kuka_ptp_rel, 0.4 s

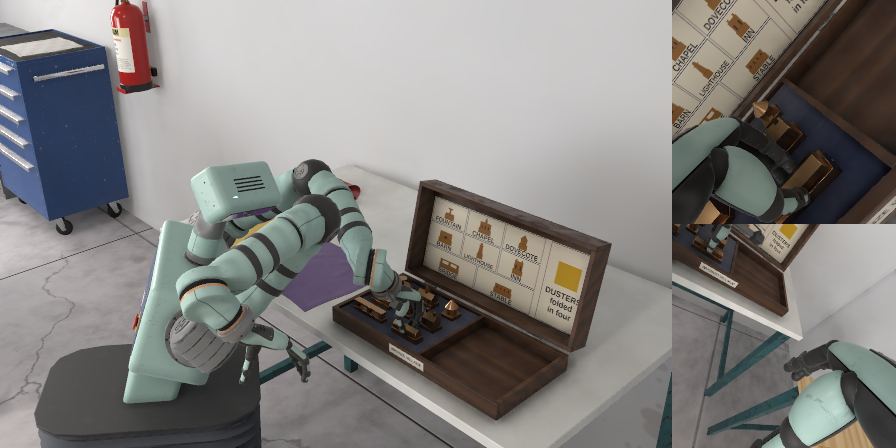R joints 152 21 64 139 6 140 -7, 258 -391 185, 0 0 -100, 100 0 0, 81, tips 13 -10 103, 18 89 104, 3 90 105. L joints 147 17 -106 79 129 -100 148, 553 -93 56, 0 0 -100, -85 -53 0, 13, tips 13 -25 104, 17 -51 105, 4 -51 105. Torso joints 89. Base. Camera 252 -1417 953, 10 90 -43, 99 -13 -3

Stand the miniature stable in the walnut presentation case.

R: PTP_REL {A1 -0.54, A2 0.02, A3 0.33, A4 0.38, A5 0.41, A6 -0.11, A7 -0.21}
L: PTP_REL {A1 -1.54, A2 0.00, A3 1.05, A4 0.21, A5 -1.15, A6 -0.88, A7 1.04}
L: GRIP(0.0)
SET_torso({t1 1.9})
